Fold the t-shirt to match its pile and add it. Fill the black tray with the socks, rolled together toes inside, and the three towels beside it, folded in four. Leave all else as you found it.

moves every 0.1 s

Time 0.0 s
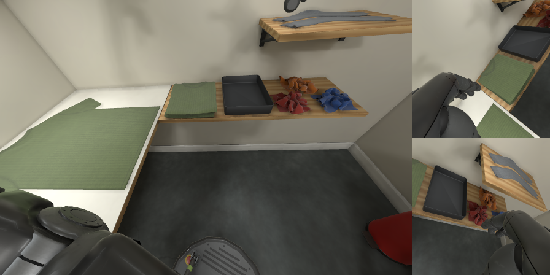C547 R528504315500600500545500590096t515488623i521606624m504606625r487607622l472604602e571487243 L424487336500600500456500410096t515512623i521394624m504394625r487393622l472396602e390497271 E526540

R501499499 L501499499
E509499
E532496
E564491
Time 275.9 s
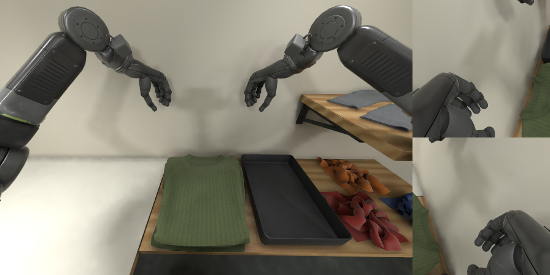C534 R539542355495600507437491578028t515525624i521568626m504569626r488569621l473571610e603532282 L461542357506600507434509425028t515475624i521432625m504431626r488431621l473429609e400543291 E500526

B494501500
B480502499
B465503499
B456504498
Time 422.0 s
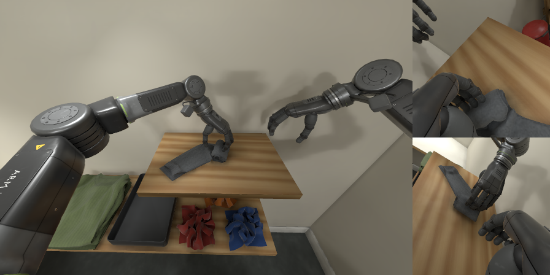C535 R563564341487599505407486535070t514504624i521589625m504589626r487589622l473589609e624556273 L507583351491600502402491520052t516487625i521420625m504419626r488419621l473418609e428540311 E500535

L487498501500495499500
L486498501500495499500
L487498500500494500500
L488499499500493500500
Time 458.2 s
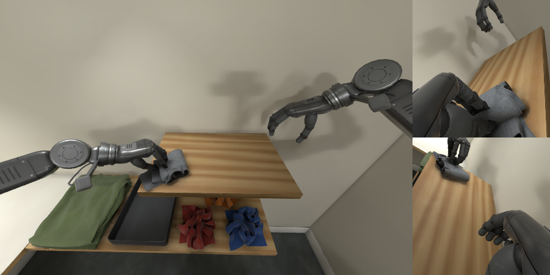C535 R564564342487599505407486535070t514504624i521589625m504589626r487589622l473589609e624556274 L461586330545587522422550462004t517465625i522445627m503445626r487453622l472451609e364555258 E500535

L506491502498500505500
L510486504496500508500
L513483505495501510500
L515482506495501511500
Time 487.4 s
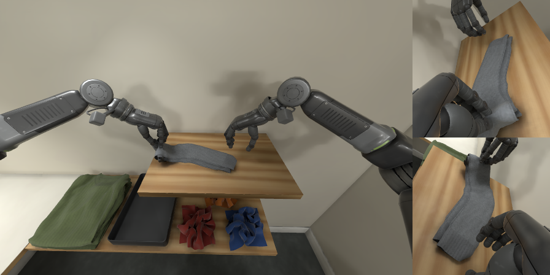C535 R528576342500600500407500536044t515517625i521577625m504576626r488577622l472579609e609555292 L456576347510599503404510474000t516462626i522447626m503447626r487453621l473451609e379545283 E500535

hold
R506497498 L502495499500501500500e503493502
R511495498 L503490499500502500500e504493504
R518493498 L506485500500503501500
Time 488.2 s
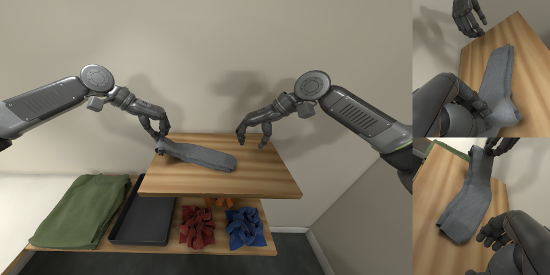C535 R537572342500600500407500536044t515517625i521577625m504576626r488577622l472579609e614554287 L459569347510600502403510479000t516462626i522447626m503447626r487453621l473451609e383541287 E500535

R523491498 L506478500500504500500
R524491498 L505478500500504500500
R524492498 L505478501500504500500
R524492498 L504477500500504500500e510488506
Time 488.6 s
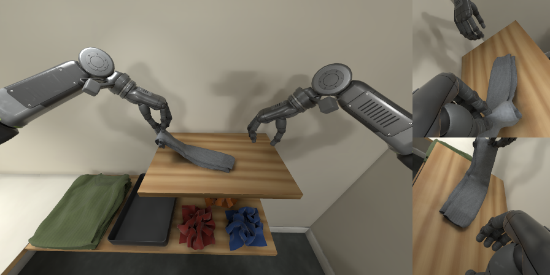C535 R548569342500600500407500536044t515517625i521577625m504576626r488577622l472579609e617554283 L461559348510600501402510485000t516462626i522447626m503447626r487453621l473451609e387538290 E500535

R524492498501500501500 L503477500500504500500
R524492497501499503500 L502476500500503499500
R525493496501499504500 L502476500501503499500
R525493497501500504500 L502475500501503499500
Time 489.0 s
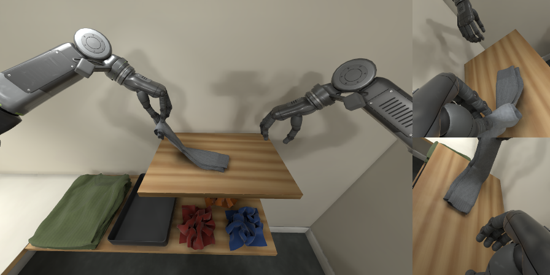C535 R558566341496600501406496535044t515517625i521577625m504576626r488577622l472579609e621554278 L462550348511599501401511490000t516462626i522447626m503447626r487453621l473451609e391534291 E500535

R524494497502500504500 L503475500500503499500
R524494497502500504500 L502475500500503499500
R524494497502500503500e509499486 L501475499500504499500e512487504
R521495497501500503500 L500477499500503499500
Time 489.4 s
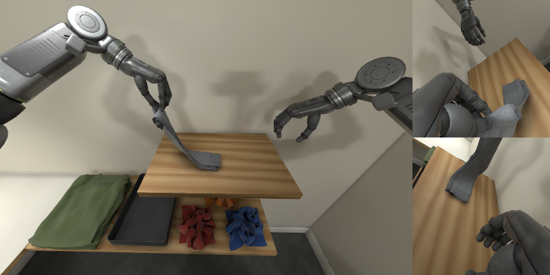C535 R567564340491600504407490535044t515517625i521577625m504576626r488577622l472579609e625555272 L463541349512599500401512495000t516462626i522447627m503447626r487453621l473451609e395530293 E500535

R518495497501500503500 L500480499500502499500
R513496497 L500484499500502499500
R509497498501500501500 L499488499
R504498498
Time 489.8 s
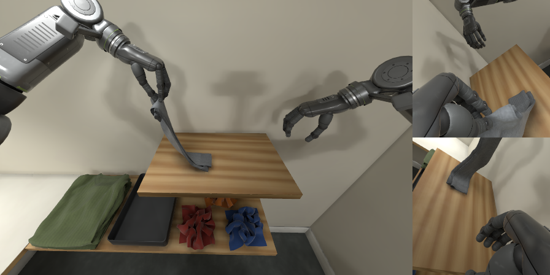C535 R573563340488599505407487535044t515517625i521577625m504576626r488577622l472579609e626555269 L464534349513599500401513498000t516462626i522446627m503447626r487453621l473451609e398527294 E500535

hold
L499499499
R499499499
hold
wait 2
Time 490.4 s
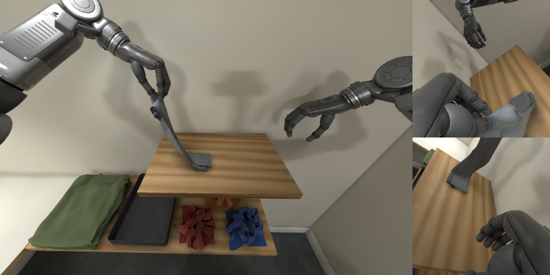C535 R574563340488599505407487535044t515517625i521577625m504576626r488577622l472579609e626555269 L464534349513599500401513497000t516462626i522446627m503447626r487453621l473451609e398526295 E500535

L500495498
L501490498501501499500
L502484499501501497500
L502481499500501497500
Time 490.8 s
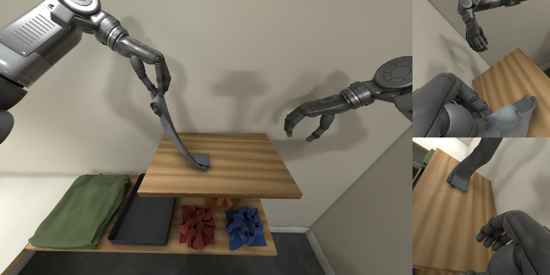C535 R574563340488599505407487535044t515517625i521577625m504576626r488577622l472579609e627555269 L465530349516599500401516498000t516462626i522446627m503447626r487453621l473451609e400525295 E500535

L501479499500501497500
L501478499500501497500
L500478499501501496500
L500479499501501497500e509490500
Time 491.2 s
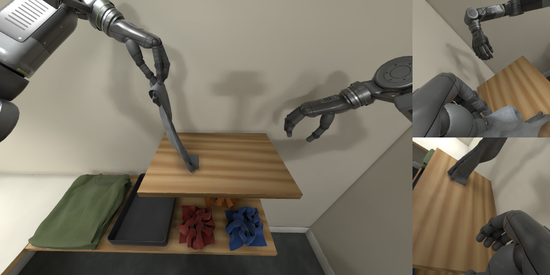C535 R574563340488599505407487535044t515517625i521577625m504576626r488577622l472579609e626555269 L465521349520598500402520500000t516462626i522446627m503447626r487453621l473451609e404522296 E500535

L498479499500500497500e509489499
L498479499500500497500
L498479499500501497500
L498479499500501497500
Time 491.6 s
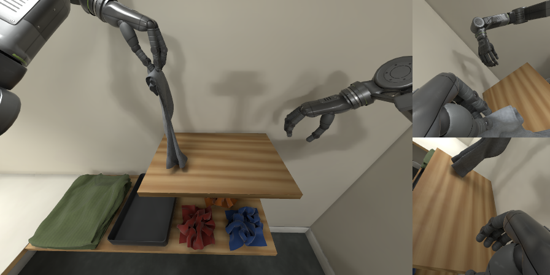C535 R574563340488599505407487535044t515517625i521577625m504576626r488577622l472579609e627555269 L465514350524597500403524500000t516462626i522446627m503447626r487453621l473451609e408518296 E500535

L497481498500501497500
L497484498
L497488499500500498500
L497491499
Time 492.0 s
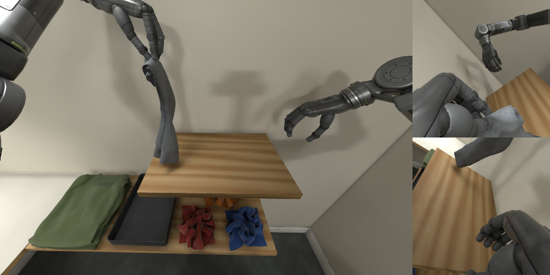C535 R574563340488599505407487535044t515517625i521577625m504576626r488577622l472579609e626555269 L465508350527596500404527501000t516462626i522446627m503447626r487453621l473451609e412515296 E500535

L498495499500500499500
L499497498
hold
hold
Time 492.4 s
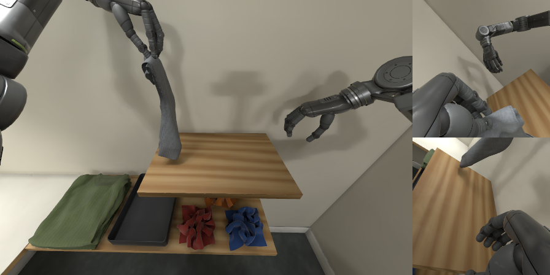C535 R574563340488599505407487535044t515517625i521577625m504576626r488577622l472579609e626555269 L465507350527596500404527501000t516462626i522446627m503447626r487453621l473451609e413515296 E500535

hold
hold
L497499498
hold
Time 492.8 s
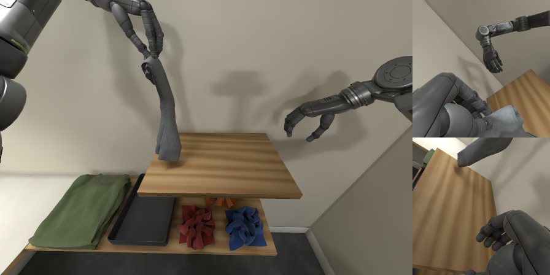C535 R574563340488599505407487535044t515517625i521577625m504576626r488577622l472579609e626555269 L464507350527596500404527501000t516462626i522446627m503447626r487453621l473451609e412515296 E500535

L497499499
hold
hold
hold
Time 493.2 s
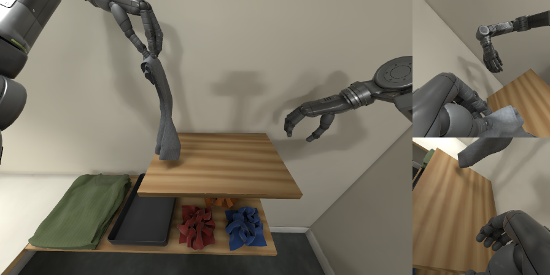C535 R574563340488599505407487535044t515517625i521577625m504576626r488577622l472579609e626555269 L464507350527596500404527501000t516462626i522446627m503447626r487453621l473451609e413515296 E500535

hold
hold
hold
hold
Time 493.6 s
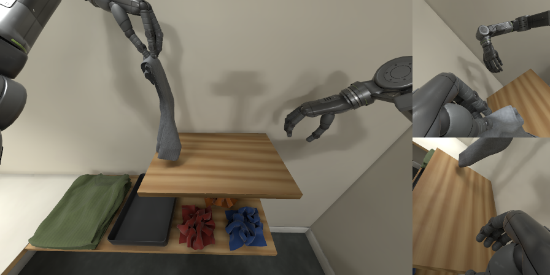C535 R574563340488599505407487535044t515517625i521577625m504576626r488577622l472579609e626555269 L464507350527596500404527501000t516462626i522446627m503447626r487453621l473451609e413515296 E500535

hold
hold
hold
hold
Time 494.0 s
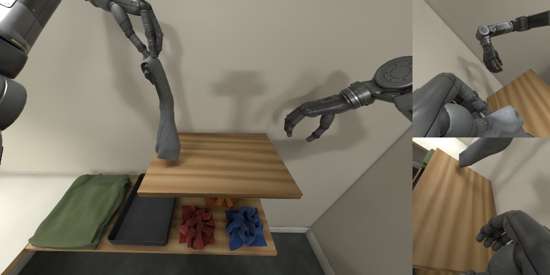C535 R574563340488599505407487535044t515517625i521577625m504576626r488577622l472579609e626555269 L464507350527596500404527501000t516462626i522446627m503447626r487453621l473451609e413515296 E500535

hold
hold
hold
hold
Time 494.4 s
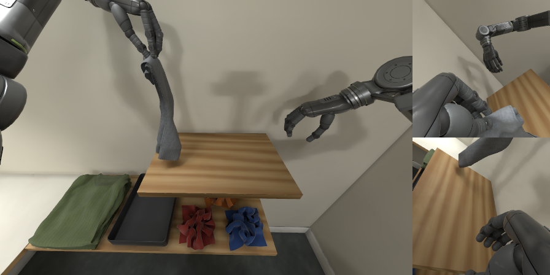C535 R574563340488599505407487535044t515517625i521577625m504576626r488577622l472579609e626555269 L464507350527596500404527501000t516462626i522446627m503447626r487453621l473451609e413515296 E500535

hold
hold
L498499497503499500500
L498500496505498501500
L497500494508497501500
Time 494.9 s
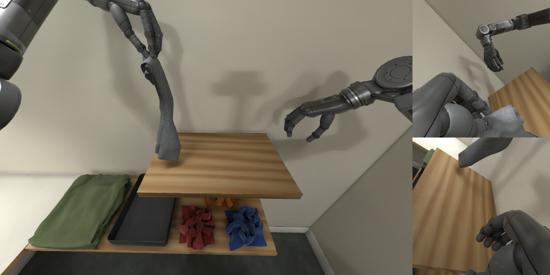C535 R574563340488599505407487535044t515517625i521577625m504576626r488577622l472579609e626555269 L464507349527596503404527501000t516462626i522446627m503447626r487453621l473451609e410515295 E500535

L497500493509496501500
L498500493510496501500e478501487
L498501493510496501500
L498501493510496502500
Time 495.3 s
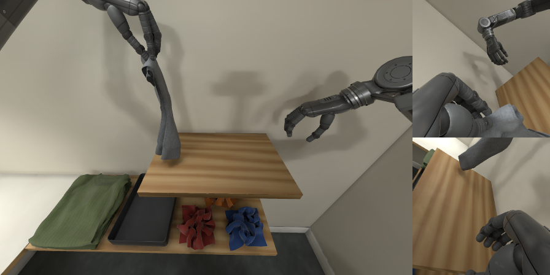C535 R574563340488599505407487535044t515517625i521577625m504576626r488577622l472579609e627555269 L464507348525596515403525499000t516462626i522446627m503447626r487453621l473451609e402516291 E500535

L498501494510496502500
L498500494511495501500
L498500494511495501500
L498500493510496501500
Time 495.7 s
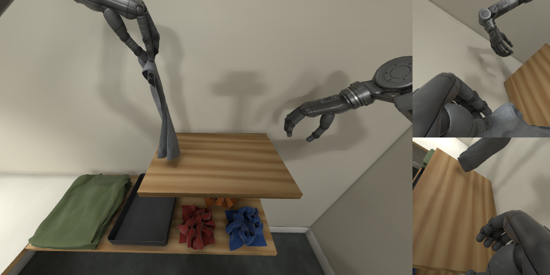C535 R574563340488599505407487535044t515517625i521577625m504576626r488577622l472579609e626555269 L463508347521592532403523496000t516462626i522446627m503447626r487453621l473451609e394518286 E500535

L498501493510496502500
L498501494510496502500
L498501494510496501500
L498501495509496501500
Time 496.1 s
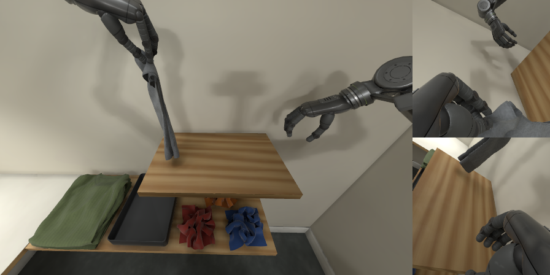C535 R574563340488599505407487535044t515517625i521577625m504576626r488577622l472579609e627555269 L463509346517588544403521494000t516462626i522446627m503447626r487453621l473451609e389519282 E500535

L498501495508497501500
L499500496506497501500
L499500496504498501500
hold
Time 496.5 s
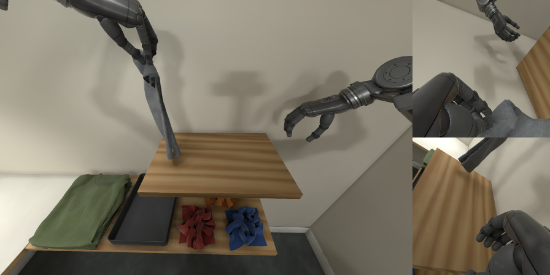C535 R574563340488599505407487535044t515517625i521577625m504576626r488577622l472579609e627555269 L462509345513583554403521491000t516462626i522446627m503447626r487453621l473451609e386520280 E500535

L499499498501500500500
hold
hold
hold
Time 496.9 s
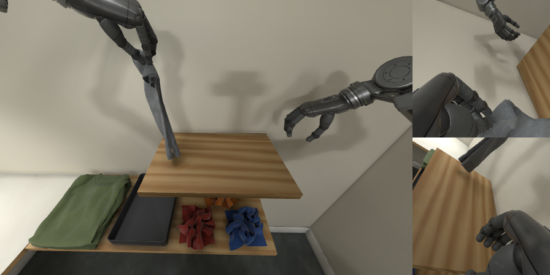C535 R574563340488599505407487535044t515517625i521577625m504576626r488577622l472579609e626555269 L462509345513583555403521491000t516462626i522446627m503447626r487453621l473451609e386520279 E500535

hold
hold
hold
hold
hold
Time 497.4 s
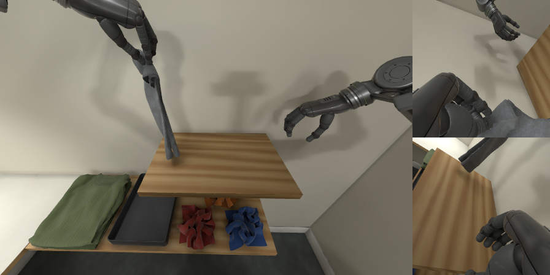C535 R574563340488599505407487535044t515517625i521577625m504576626r488577622l472579609e626555269 L462509345513583554403521492000t516462626i522446627m503447626r487453621l473451609e386520279 E500535

hold
hold
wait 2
L499499497
L496501492500498500500e495498493
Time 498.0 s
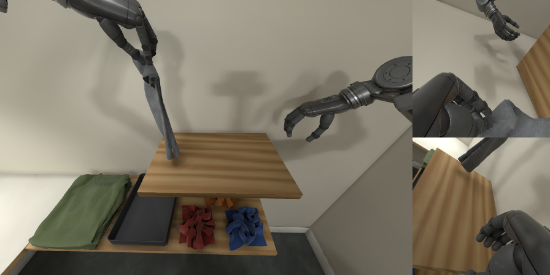C535 R574563340488599505407487535044t515517625i521577625m504576626r488577622l472579609e626555269 L462509344513583554403521491000t516462626i522446627m503447626r487453621l473451609e386520279 E500535

L492503486500497501500
L490506480500495501500
L490510478500494502500
L493513482499494502500
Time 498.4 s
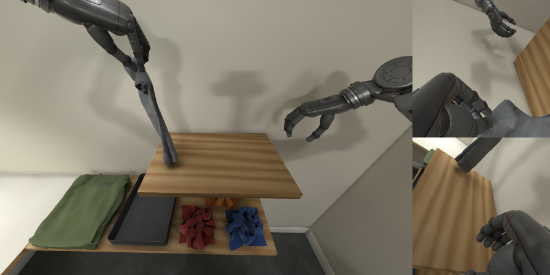C535 R574563340488599505407487535044t515517625i521577625m504576626r488577622l472579609e627555269 L459513337507583555403519485000t516462626i522446627m503447626r487453621l473451609e381521274 E500535

L497515488499494502500
L502518493499495503500
L507521496499496503500
L510521498499498503500e500500500
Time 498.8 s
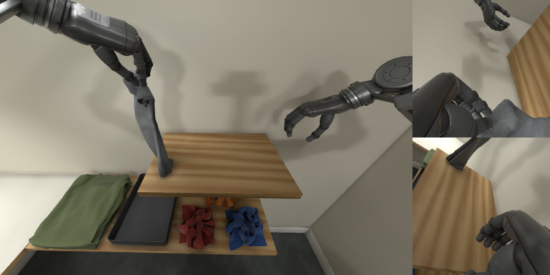C535 R574563340488599505407487535044t515517625i521577625m504576626r488577622l472579609e627555269 L459519335501584554404515478000t516462626i522446627m503447626r487453621l473451609e379522272 E500535

L512520499e501499501
L513517500499500501500
L515517501499501501500
L517516502499501501500
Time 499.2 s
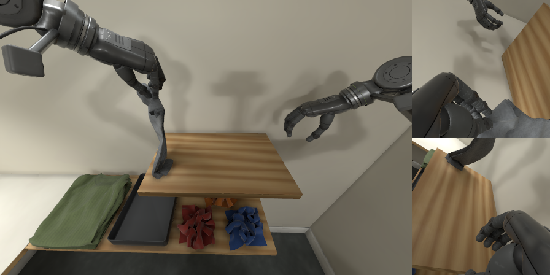C535 R574563340488599505407487535044t515517625i521577625m504576626r488577622l472579609e627555269 L466528336499585553403513478000t516462626i522446627m503447626r487453621l473451609e380522274 E500535

L518515503499501501500
L519514504
L519514504499501500500
L520514503499502500500
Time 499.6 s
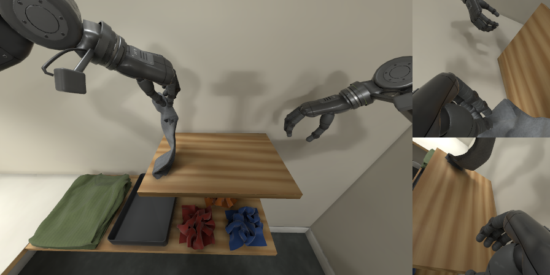C535 R574563340488599505407487535044t515517625i521577625m504576626r488577622l472579609e626555269 L473534338499586552403511479000t516462626i522446627m503447626r487453621l473451609e384521278 E500535

L519514503499502501500
L518514503499502501500e511497511
L518515503498503500500e511498511
L517515504497504499500
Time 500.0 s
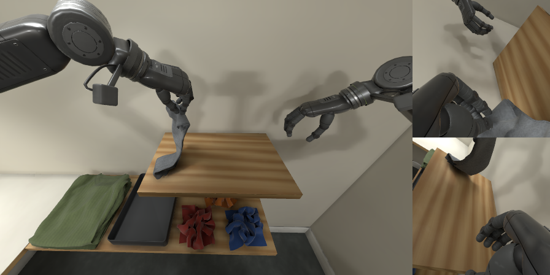C535 R574563340488599505407487535044t515517625i521577625m504576626r488577622l472579609e626555269 L480540339499587550402510481000t516462626i522446627m503447626r487453621l473451609e388521283 E500535

L517514504496504499500
L516514504496504500500
L517514503496505500500
L517514503496505500500
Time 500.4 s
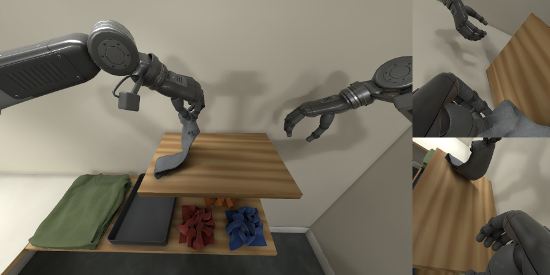C535 R574563340488599505407487535044t515517625i521577625m504576626r488577622l472579609e626555269 L488546341503589545401509487000t516462626i522446627m503447626r487453621l473451609e393522288 E500535

L517514504496504500500
L517514504496504500500
L517514504496504499500
L517514504496505499500e514505513
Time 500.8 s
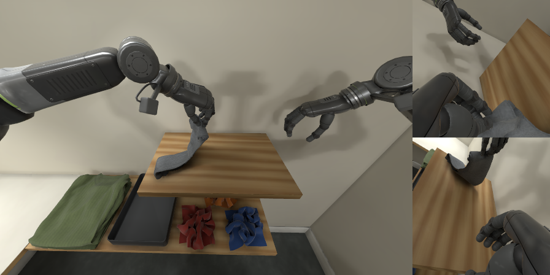C535 R574563340488599505407487535044t515517625i521577625m504576626r488577622l472579609e626555269 L496553343506592538401509493000t516462626i522446627m503447626r487453621l473451609e399525294 E500535

L517514504496505500500
L517514504496505500500
L517515504495505500500
L517514504495506500500
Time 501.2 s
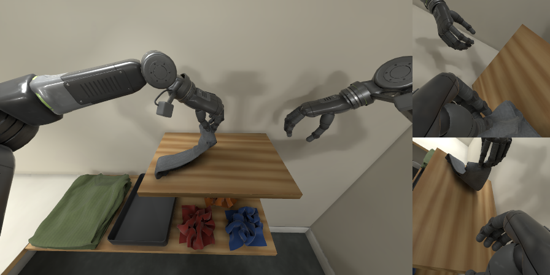C535 R574563340488599505407487535044t515517625i521577625m504576626r488577622l472579609e626555269 L503558344507594533400508499000t516462626i522446627m503447626r487453621l473451609e405527299 E500535

L517514504494507500500
L517514504494507500500
L517514504494507500500
L517514504494507500500
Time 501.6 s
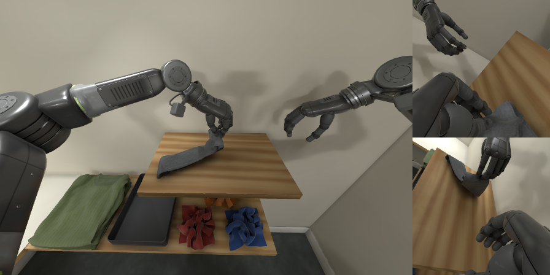C535 R574563340488599505407487535044t515517625i521577625m504576626r488577622l472579609e626555269 L511565346510597522401508509000t516462626i522446627m503447626r487453621l473451609e413533305 E500535

L517514504494507500500
L517514504494507500500e527510512
L517514504494507501500
L517514504494506501500
